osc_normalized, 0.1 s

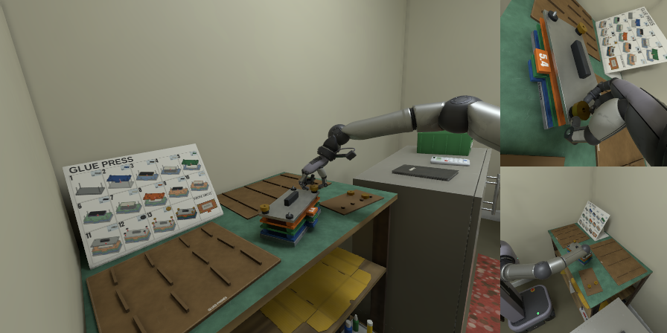R 600 -171 88, 0 0 -100, 57 82 0, 18, tips 15 18 90, 14 61 91, 5 36 62, -8 34 56. Base. Camera 156 427 366, 77 -59 -24, -62 -78 -10

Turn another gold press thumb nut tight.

[0.000, 0.000, 0.000, 0.001, 0.001, -0.007, 0.62, 0.000, 0.000, 0.000, 0.003, -0.015, 0.000, 0.000, 0.000, 0.000, 0.000, 0.000, 0.000, 0.000, 0.000, 0.000]
